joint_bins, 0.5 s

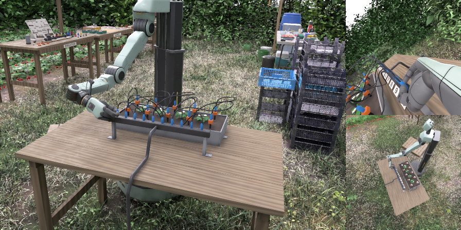R joints -29 46 46 67 -98 -14, 481 485 909, -88 20 -44, 25 96 -7, 0, tips 23 43 128, 25 66 131, 8 54 76, -14 51 68. Torso joints 565. Base. Camera 1045 1854 1507, -51 -77 -38, -84 54 3

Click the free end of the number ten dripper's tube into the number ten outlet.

128 129 119 127 131 120 0 126 128 126 128 128 128 128 128 128 128 128 128 128 128 128 128
